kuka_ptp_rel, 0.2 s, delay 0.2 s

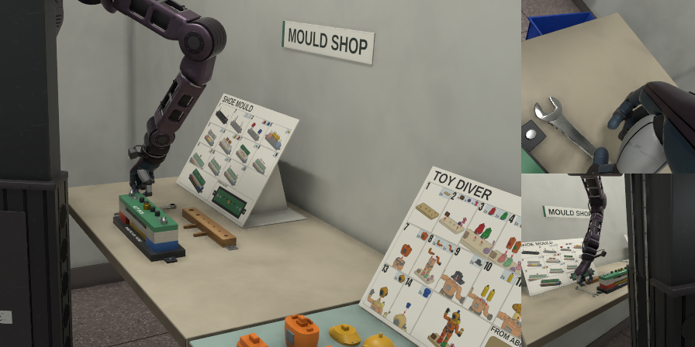R joints -46 64 -34 106 -42 -12 70, 98 -277 41, -10 -9 -99, 77 63 -14, 13, tips 15 21 91, 14 57 92, 5 37 62, -9 34 55, -18 32 50. Torso joints 851. Base. Camera -1621 -584 594, 96 0 -27, 1 -100 4

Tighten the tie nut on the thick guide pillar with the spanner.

PTP_REL {A1 -0.47, A2 -0.14, A3 0.47, A4 0.07, A5 -0.19, A6 0.13, A7 -0.05}
GRIP(13.5)
